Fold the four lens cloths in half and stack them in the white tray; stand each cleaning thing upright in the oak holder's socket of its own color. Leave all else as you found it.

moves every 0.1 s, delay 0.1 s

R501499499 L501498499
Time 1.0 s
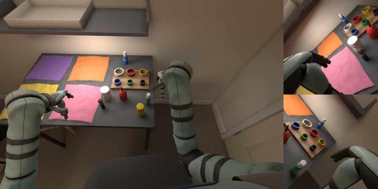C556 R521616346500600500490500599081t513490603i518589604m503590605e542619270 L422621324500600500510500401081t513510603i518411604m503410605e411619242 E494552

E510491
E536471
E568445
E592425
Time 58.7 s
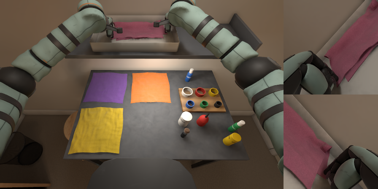C555 R529583405501597526501474597000t518537568i514541605m506537562e575562314 L465583396501596526499526404000t518463567i515464603m505464563e413566311 E500552

R499499492i500499500 Li500502498
R499499491
R499500491 Li500500499
R499499491
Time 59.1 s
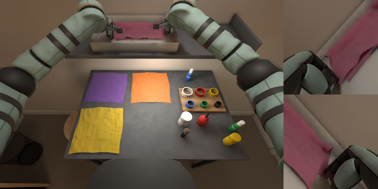C555 R528583402501596526501474596000t518537568i514540605m506537562e577564313 L465583396501596526499526404000t518463568i516466601m505464563e413566311 E500552

R499499491 Li500500501
R499500491 Li500501500
R498499491
R498499491
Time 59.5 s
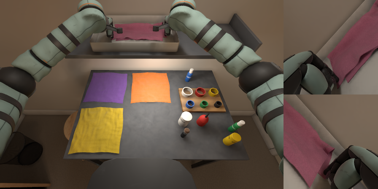C555 R528583398500596526501474596000t518537568i514540605m506537562e579565312 L465583396501596526499526404000t518463567i516467602m505464563e413566311 E500552

R499500492
R499500493
R499499494 L500500499
R499499495
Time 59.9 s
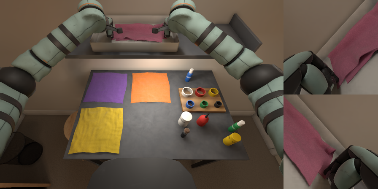C555 R527583395501596526501474596000t518537568i514540605m506537562e580566312 L465583396501596526499526404000t518463567i516467601m505464563e413566311 E500552

R500500497
hold
hold
R500496499
R500492500
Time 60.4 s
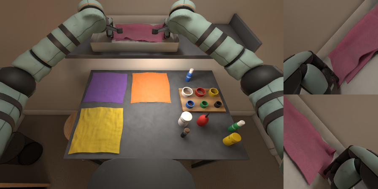C555 R527583394500597526501474597000t518537568i514540605m506537562e580566312 L465583396501596526499526404000t518463568i516467601m505464563e413566311 E500552

R500487503
R499483506
R497484509
R496487512
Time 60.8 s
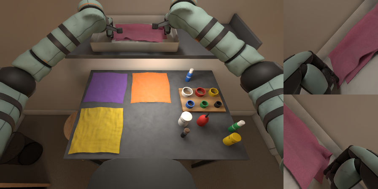C555 R526577397501597526501474597000t518537568i515540604m506537562e577562313 L465583396501596526499526404000t518463567i516467601m505464563e413566311 E500552

R495490514
R495492515
R496493513501500500500
R497495511 Li500499500
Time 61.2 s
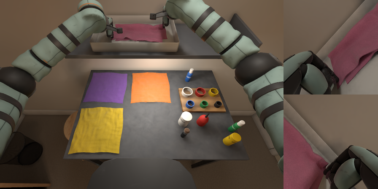C555 R524574404501597526501474597000t518537568i515540604m506537562e571558316 L465583396501596526499526404000t518463567i516467601m505464563e413566311 E500552

R498496508
R499498505
R500498502 Li500500501
hold
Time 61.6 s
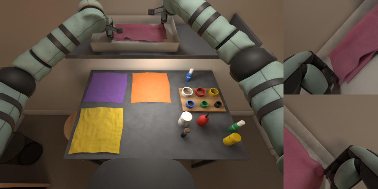C555 R524573407500597526501474597000t518537568i515540604m506537562e569556316 L465583396501596526499526404000t518463567i516466601m505464563e413566311 E500552

Li500501500
Li500502499
Li500499500
R500500500 Li500500499
